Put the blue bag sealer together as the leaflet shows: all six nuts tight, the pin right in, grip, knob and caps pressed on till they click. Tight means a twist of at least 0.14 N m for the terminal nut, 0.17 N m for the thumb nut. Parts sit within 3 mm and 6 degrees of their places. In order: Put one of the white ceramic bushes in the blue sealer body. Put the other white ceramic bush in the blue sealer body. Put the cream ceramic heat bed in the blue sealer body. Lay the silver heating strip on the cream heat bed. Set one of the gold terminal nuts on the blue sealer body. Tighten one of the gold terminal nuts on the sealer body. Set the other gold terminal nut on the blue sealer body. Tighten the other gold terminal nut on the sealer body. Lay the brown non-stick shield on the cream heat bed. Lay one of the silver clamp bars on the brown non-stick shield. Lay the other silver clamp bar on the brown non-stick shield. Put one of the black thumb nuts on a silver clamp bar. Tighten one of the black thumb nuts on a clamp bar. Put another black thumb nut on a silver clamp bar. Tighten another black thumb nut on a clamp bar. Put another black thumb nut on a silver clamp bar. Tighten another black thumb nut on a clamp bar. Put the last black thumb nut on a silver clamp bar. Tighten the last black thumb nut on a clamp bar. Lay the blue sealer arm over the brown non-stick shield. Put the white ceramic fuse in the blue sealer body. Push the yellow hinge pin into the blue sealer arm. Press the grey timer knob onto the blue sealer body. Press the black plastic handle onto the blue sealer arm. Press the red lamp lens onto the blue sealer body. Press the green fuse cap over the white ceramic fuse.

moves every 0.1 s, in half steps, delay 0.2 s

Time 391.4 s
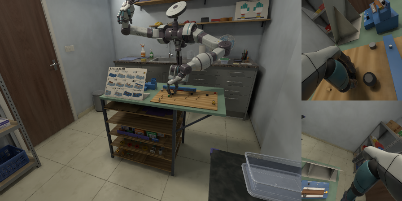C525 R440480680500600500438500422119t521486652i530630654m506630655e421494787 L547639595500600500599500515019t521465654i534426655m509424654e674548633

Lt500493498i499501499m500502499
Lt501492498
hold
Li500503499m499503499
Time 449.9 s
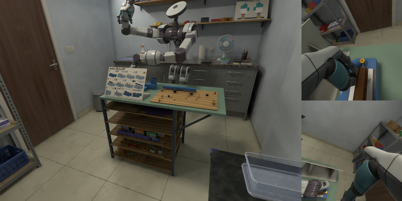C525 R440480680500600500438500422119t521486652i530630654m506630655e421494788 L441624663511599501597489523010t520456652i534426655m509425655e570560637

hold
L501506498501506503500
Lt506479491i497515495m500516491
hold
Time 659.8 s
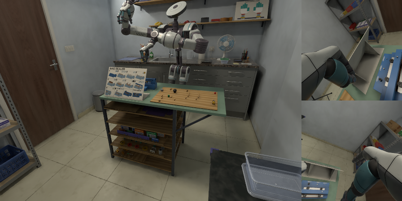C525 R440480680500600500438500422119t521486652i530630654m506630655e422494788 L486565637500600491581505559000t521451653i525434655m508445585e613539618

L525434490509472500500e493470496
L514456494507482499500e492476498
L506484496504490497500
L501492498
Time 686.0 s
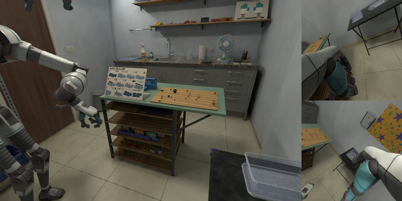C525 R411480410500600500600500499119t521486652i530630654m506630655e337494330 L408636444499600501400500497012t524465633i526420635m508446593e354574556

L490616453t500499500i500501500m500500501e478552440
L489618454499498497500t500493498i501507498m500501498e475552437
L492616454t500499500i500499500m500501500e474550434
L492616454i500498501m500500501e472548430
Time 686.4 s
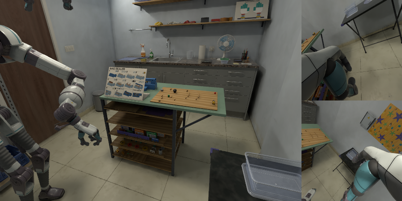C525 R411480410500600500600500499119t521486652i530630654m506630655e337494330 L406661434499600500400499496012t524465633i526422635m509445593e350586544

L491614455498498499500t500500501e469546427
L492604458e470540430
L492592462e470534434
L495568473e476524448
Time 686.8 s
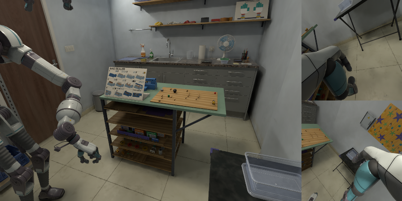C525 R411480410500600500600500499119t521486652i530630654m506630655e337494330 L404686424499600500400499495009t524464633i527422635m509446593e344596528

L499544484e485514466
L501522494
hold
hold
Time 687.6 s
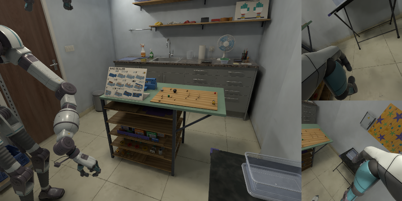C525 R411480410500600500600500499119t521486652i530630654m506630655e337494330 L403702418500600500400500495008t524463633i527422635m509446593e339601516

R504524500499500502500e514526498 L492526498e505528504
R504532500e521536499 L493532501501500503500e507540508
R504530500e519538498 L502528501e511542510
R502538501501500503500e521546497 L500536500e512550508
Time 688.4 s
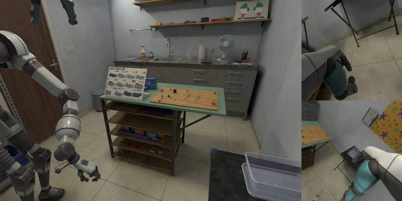C525 R412493410498600500600502499119t521486652i530630654m506630655e343507329 L400715418498600500400498495008t524463633i527422635m509446593e341615518

R498540499e515548501 L502542501e506554505
R497536501e515544501 L503536499e508550506
R497538501e513544502 L502538501e508550506
R500542500e513548500 L502544501e505552504
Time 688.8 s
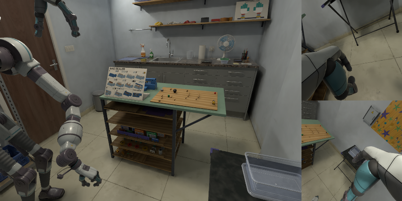C525 R412503410499600500600501499119t521486652i530630654m506630655e347519329 L400725418498600500400498495008t524463633i527422635m509446593e342628520

R500540500e513546502 L502540501e505550504
R500538500e511544501 L501538498e505548504
R497540501e509544500 L504538500e505546503
R497540501e509544500 L502540501e504546502
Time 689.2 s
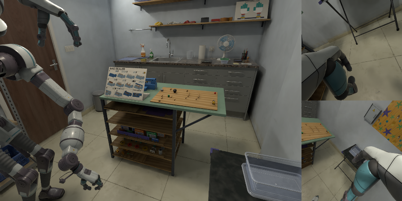C525 R412512410499600500600501499119t521486652i530630654m506630655e350531329 L400734418498600500400498495008t524463633i527422635m509446593e344641521

R498536499e509542500 L500538500e503544504
R500540500500500500500e507544499 L501540498e502544501
R500542500e505544498 L501540498e502544501
R500540500e505542498 L500540500e502544501
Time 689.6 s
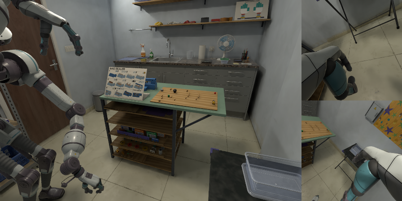C525 R412520410499600500600501499119t521486652i530630654m506630655e351538329 L401742418499600500400499495008t524463633i527422635m509446593e344648522

R500538500e506540501 L500538500e503542504
R500538500500500500500e506542501 L502538501e504542502
R500542500e505544498 L502542501e502544501
R500542500e505544498 L502544501e500544500
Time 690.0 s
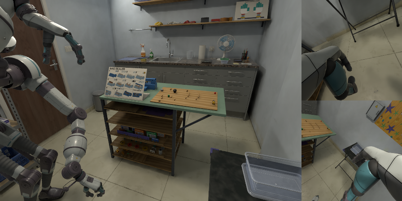C525 R412528410499600500600501499119t521486652i530630654m506630655e352547328 L401750418498600500400498495008t524463633i527422635m509446593e345657522

R500540500e505542498 L500542500e500542500
R500540500e505540498 L500538500e502540501
R500540500e505540498 L500540500e502542501
R500540500e507540499 L502540501e504544502
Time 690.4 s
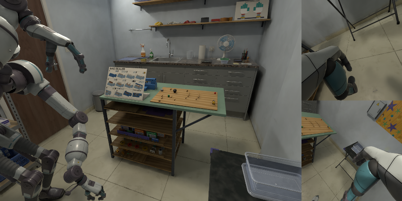C525 R412537410499600500600501499119t521486652i530630654m506630655e353556328 L401759418498600500400498495008t524463633i527422635m509446593e345667522

R500542500e507544499 L503542499e504544502
R500546500e507544499 L500544500e502546501
R502542501e507542499 L500542500e502546501
R500542500e505540498 L500542500e504546502
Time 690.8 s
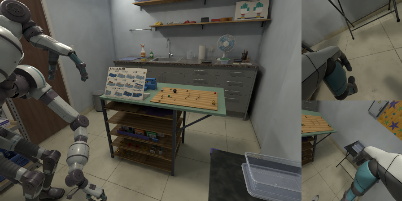C525 R412546410499600500600501499119t521486652i530630654m506630655e355565328 L402768418499600500400499495008t524463633i527422635m509446593e346676522

R499542502e506540496 L500542500e504546502
R500542500e504540495 L500544500e504546502
R500540500e504538495 L502540501e505546503
R500544500e504540495 L502542501e505548503
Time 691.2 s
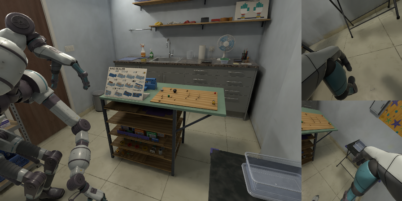C525 R412555410499600500600501499119t521486652i530630654m506630655e356574327 L401777418498600500400498495008t524463633i527422635m509446593e346686523

R500544500e504540495 L502544501e505550503
R501542498e506538496 L500544500e505550504
R500542500e504538495 L500542500e505550504
R500540500e504538495 L500540500499498497500e506550505
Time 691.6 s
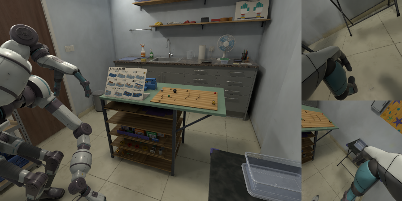C525 R412564410499600500600501499119t521486652i530630654m506630655e357582326 L402786418499600500400499495008t524463633i527422635m509446593e347696523

R500542500e507540495 L500542500e507550504
R500540500e506538496 L502540501500500500500e507550504
R500534500500500500500e506534496 L503534499e509548504
R497528501e509532500 L503528499e512546508
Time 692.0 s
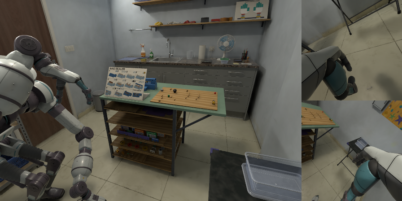C525 R412573410499600500600501499119t521486652i530630654m506630655e358591325 L402795418500600500400500494008t524463633i527422635m509446593e349706524

R497522501e509526500 L501522498e511540505
R497514501e504516500 L502516501e507526504
R498506499500500500500e501508498 L503508499501500498500e504512502
hold
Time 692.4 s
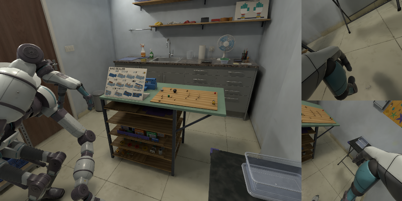C525 R411579410499600500600501499119t521486652i530630654m506630655e360597325 L402801418499600500400499494008t524463633i527422635m509446593e351716526

R500502500 L498502499
hold
hold
hold
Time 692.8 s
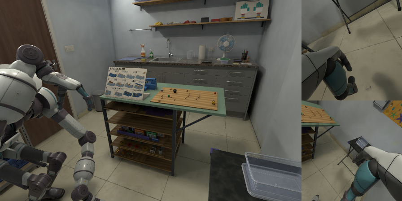C525 R411580410500600500600500499119t521486652i530630654m506630655e360598325 L403802418500600500400500494008t524463633i527422635m509446593e351718526

R500504500 L500504500
R502514501e501512498 L498514499e500512500
R504528500e504526497 L497528501e503530504
R505544498e506540496 L497544501499500502500e505548504
R505554498e505546494 L500552500e503554504
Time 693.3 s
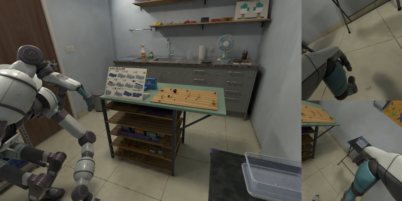C525 R411581410500600500600500499119t521486652i530630654m506630655e360599324 L403803418500600500400500494008t524463633i527422635m509446593e351718525

R503556499e504546491 L498556499e502554501
R500548500e504540493 L500548500e504550502
R497540501e506538496 L500540500e505548503
R499538502e508536497 L502538501e507546504
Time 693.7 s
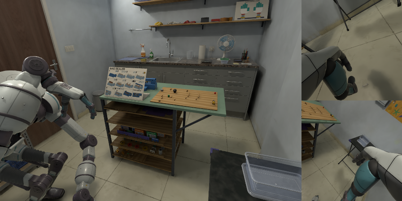C525 R412592410500600500600500499119t521486652i530630654m506630655e361608323 L402814418499600500400499494008t524463633i527422635m509446593e352729526

R500538500e506536496 L500538500e507546504
R498538499e506536496 L502538501e505544503
R497538501e506536496 L502538501e504542500
R497536501e504534495 L503538499e504538500
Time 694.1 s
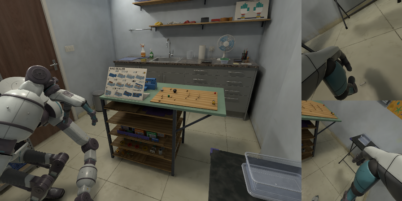C525 R412600410500600500600500499119t521486652i530630654m506630655e363616322 L402822418499600500400499494008t524463633i527422635m509446593e353739527

R497536501500500500500e504534495 L503538499501500498500e504536500
R498532499e505534498 L502532501e506532501
R498522499e504526500 L500522500e505524503
R498510499
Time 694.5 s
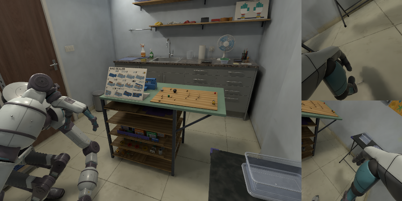C525 R411608411500600500600500499119t521486652i530630654m506630655e364624321 L403831418500600500400500494008t524463633i527422635m509446593e354748527

hold
L500500500
hold
hold
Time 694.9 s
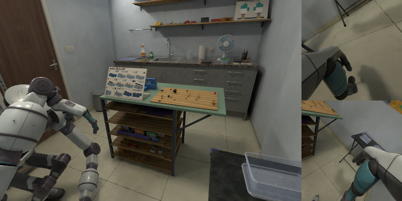C525 R411611410500600500600500499119t521486652i530630654m506630655e364627321 L403833418500600500400500494008t524463633i527422635m509446593e355751527

L501514503500502500500
L501528507500504500500
L501540512500506500500
L503548513498506499500
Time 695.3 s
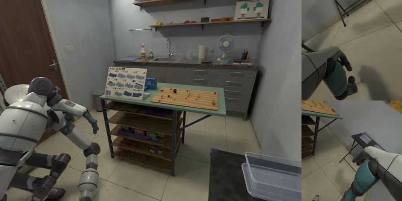C525 R411611410500600500600500499119t521486652i530630654m506630655e364627321 L403834418500600500400500494008t524463633i527422635m509446593e355751527

L503550513497506501500e496502505
L500550513499506502500e499500502
L501538512500506500500
L501528507
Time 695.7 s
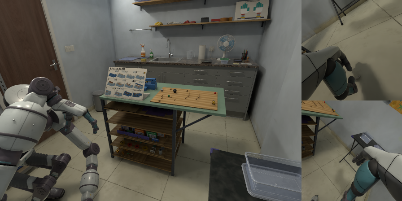C525 R411611410500600500600500499119t521486652i530630654m506630655e364627321 L403844420500600500400500499008t524463633i527422635m509446593e353752527

L503514504
hold
hold
hold
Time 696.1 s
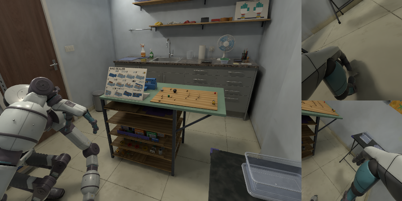C525 R411611410500600500600500499119t521486652i530630654m506630655e364627321 L404850422500600500400500501008t524463633i527422635m509446593e353752527

L500504500
L500506500
L500508500
L500508500
L500508500
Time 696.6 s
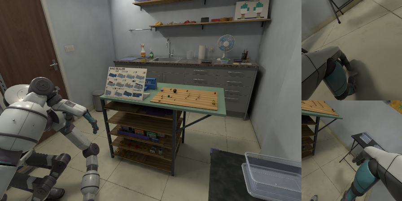C525 R411611410500600500600500499119t521486652i530630654m506630655e364627321 L404851422500600500400500501008t524463633i527422635m509446593e352752527

L502506501
L502506501
L500506500
hold
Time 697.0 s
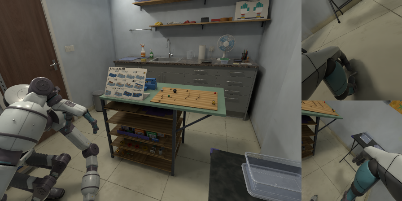C525 R411611410500600500600500499119t521486652i530630654m506630655e364627321 L404853422500600500400500501008t524463633i527422635m509446593e352753526

L500504500
L500506500
L500506500
L500500500i499498501
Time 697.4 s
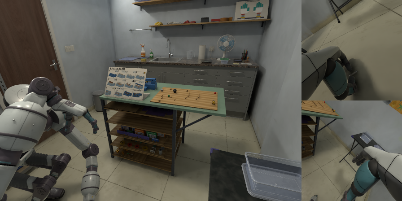C525 R411611410500600500600500499119t521486652i530630654m506630655e364627321 L404854422500600500400500501008t524463633i527422635m509446593e351753526

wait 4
L500500500i499498501
Lt500496500i500503501
L499502502t500495500i501504500
Li501505500
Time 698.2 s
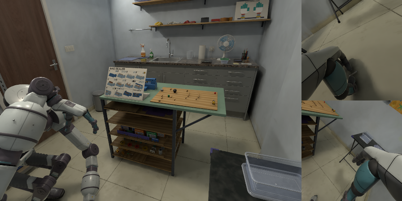C525 R411611410500600500600500499119t521486652i530630654m506630655e364627321 L404853422500600500400500501008t524462633i526422635m509446593e351753526

Lt500497500i501505500
Li500505500
Lt500497500i500505500
Lt499497500i500505500
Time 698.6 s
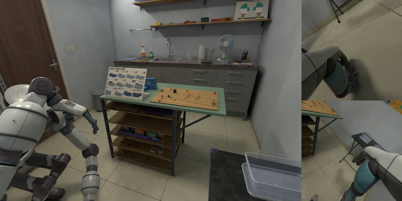C525 R411611410500600500600500499119t521486652i530630654m506630655e364627321 L404853422500600500400500501001t524458633i527426635m509446593e351753526

Lt500496500i501504500
Lt500496500i501504500
Lt500496500
Lt500500499i500501499
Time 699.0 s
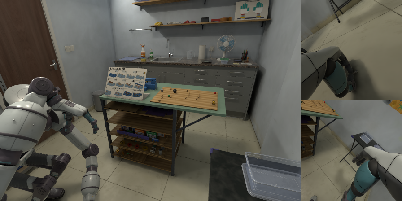C525 R411611410500600500600500499119t521486652i530630654m506630655e364627321 L404853422500600500400500501000t524454633i527432635m509446593e351753526

Lt500498498i500503498m500500497
Li500504498m500501496
Lt501497498m500501496
Lt501496498m500500496
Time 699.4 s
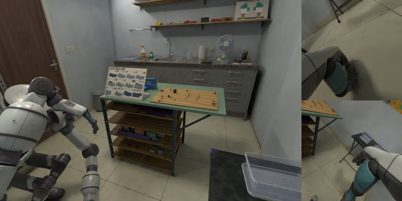C525 R411611410500600500600500499119t521486652i530630654m506630655e364627321 L404854422500600500400500501000t524453633i528433635m509446592e351753526

Lm500500496
Lm500500496
hold
Lm500500496
